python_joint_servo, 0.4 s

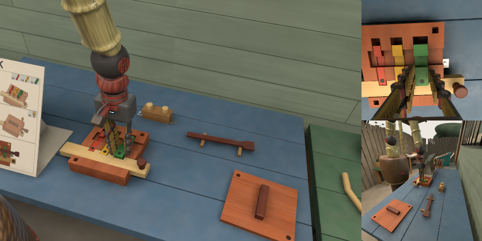R joints -6 21 40 102 -1 17 -17, 494 53 862, 1 0 -100, 40 -92 1, 26. Torso joints 310. Camera 160 -389 1450, 61 44 -66, 63 -77 7
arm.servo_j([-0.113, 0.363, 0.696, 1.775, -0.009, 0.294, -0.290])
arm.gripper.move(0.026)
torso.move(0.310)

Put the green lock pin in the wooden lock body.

arm.servo_j([-0.115, 0.383, 0.661, 1.797, -0.012, 0.289, -0.285])
arm.gripper.move(0.039)
